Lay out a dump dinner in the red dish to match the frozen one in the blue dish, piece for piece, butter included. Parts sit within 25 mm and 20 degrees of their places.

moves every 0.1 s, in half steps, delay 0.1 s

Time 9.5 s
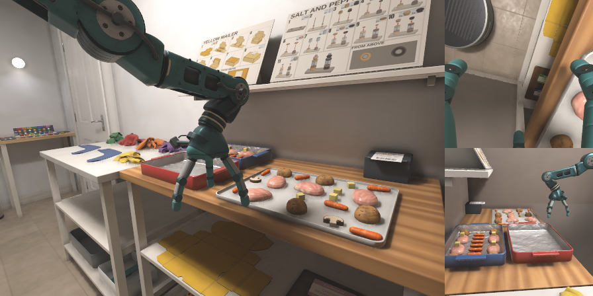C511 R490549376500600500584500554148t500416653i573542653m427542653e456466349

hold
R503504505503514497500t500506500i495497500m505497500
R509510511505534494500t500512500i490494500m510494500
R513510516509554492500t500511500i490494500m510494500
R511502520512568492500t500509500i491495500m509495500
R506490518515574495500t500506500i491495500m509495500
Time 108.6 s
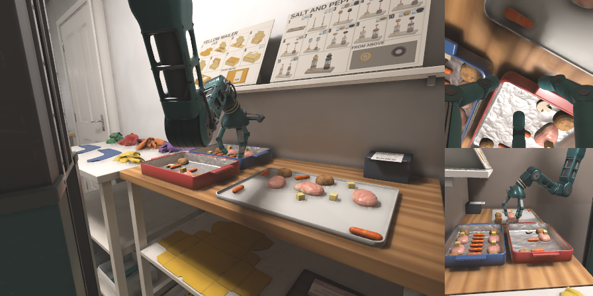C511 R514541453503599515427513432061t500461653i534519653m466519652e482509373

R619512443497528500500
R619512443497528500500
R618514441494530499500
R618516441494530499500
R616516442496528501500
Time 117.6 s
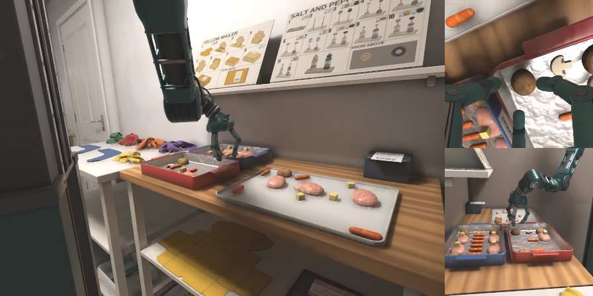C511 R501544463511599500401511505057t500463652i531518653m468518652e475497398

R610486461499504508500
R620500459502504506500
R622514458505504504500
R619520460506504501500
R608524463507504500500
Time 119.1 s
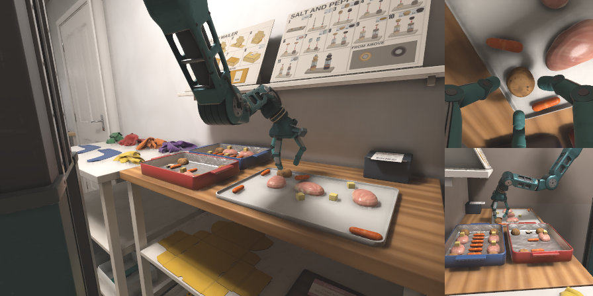C511 R552553446504600506401503513059t500462652i533519653m468519652e499499388

R500538500
R500520500
hold
R500506500t500505500i496498500m504497500
hold
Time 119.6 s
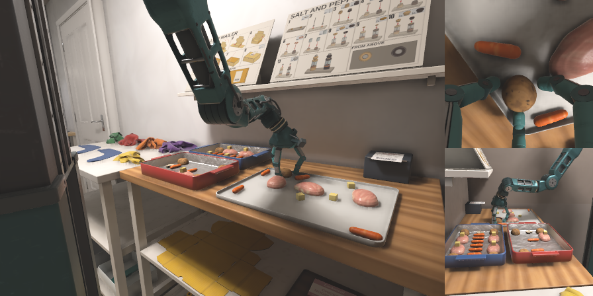C511 R552559445504600505401503514058t500462652i532519652m468519652e499498388

Rt500505500i497498501m504498500
Rt500505500i497498501m504497500
Rt500505500i497498501m504497500
Rt500500501m501500500
Rt500498500i496498500
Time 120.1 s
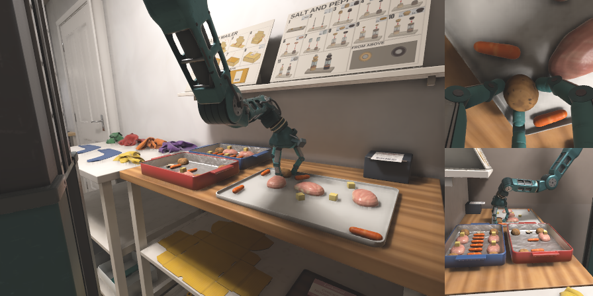C511 R552559445504600505401503514047t500470653i530517652m473515653e499498389

Rt500502499i498499500m503498499
Rt500507498i494497499m508496498
Rt500509498i492495498m510494497
Rt500507498
hold
R500502500
R501498502
R501486502
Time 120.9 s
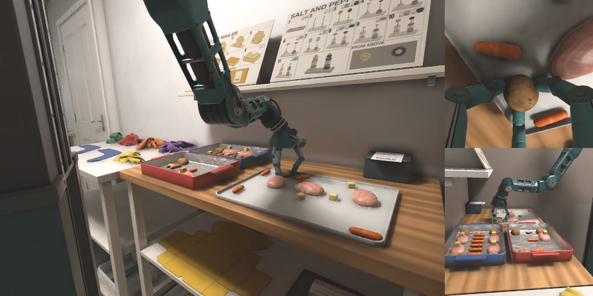C511 R552559445504600505401503514044t500471652i528516652m474515652e499499388

R501472502
R499462498
R499456498
R500466500
R500484500
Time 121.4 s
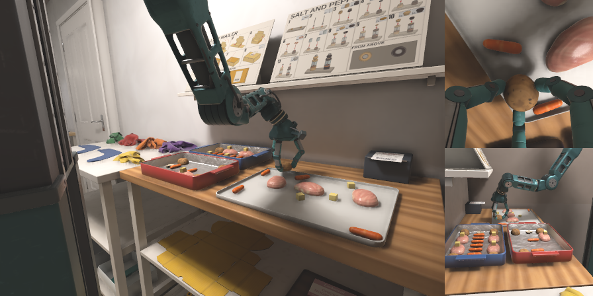C511 R552551446505600506401504514044t500471652i528516652m474515652e499499388

hold
R500500500
hold
R488492511500512497500
R466480531501530494500
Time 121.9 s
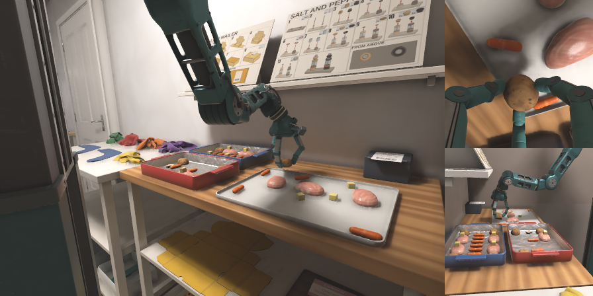C511 R552550446504600506401504514044t500471652i528516652m474515652e499499388

R439470555503544493500
R414466573507554493500i492496497m509496497
R402468579509560491500i492496497m509496497
R396472578511560492500i492496497m509496497
R397480573515558497500m509496497
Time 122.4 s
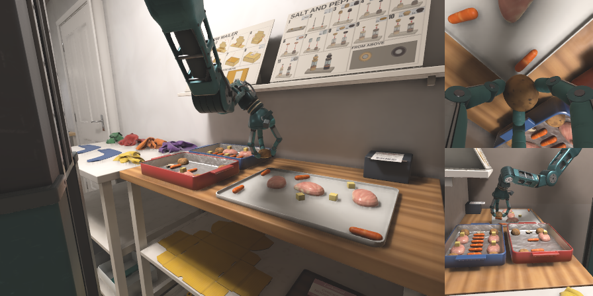C511 R535543461513599507416508553044t500471652i528516652m474515652e492490403

R403490564516554501500m509496497
R406496554516554506500m509497497
R406498544519556509500m509497497
R404500534518562512500m509497497
R400502524518566515500m509497497
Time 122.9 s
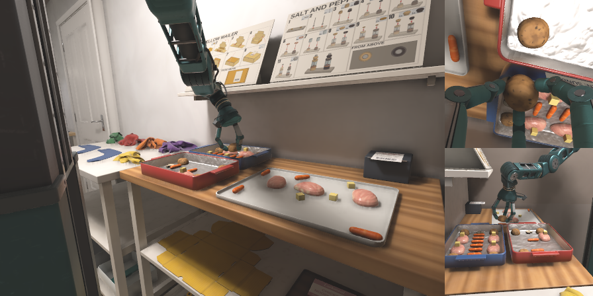C511 R508540477518598513454497589044t500471652i528516652m474515652e483471421

R397502517517568517500m509497497
R395506511514572520500m510497497
R396508505511574522500m510497497
R396508502506576523500i492496498m510497497
R400510497503574522500i492496498m510497497
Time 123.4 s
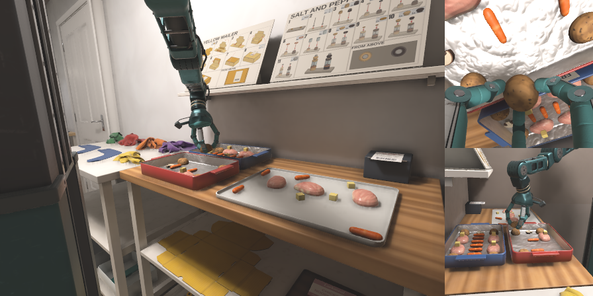C511 R479541482513598516519482597044t500471652i528516652m474515652e475461426

R402508496501574522500i492496498m510497497
R404510492495574521500m510497497
R408508491493576522500i492496497m510497497
R414510490491576521500i492496497m510497497
R420510488488574521500i492496497m510497497
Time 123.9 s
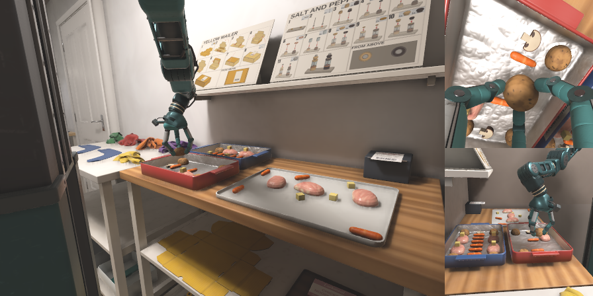C511 R452543480503600508579493561044t500471652i528516652m474515652e469470422

R428508488488572521500i492496498m510497497
R438506488487568519500i492496498m510497497
R454508491487558516500i492496498m510497497
R469510495491542511500i491496497m510497497
R483524497495524506500i491496497m510497497
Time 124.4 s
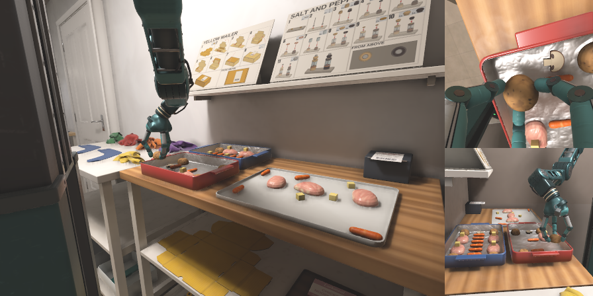C511 R433545476488599498599513502044t500471652i528516652m474515652e466482413

R493544500498510504500i491496497m510497497
R498550501i491496498m510497497
R500540503i491496498m510497497
R500528503i491496497m510497497
R498518501i491496497m510498497
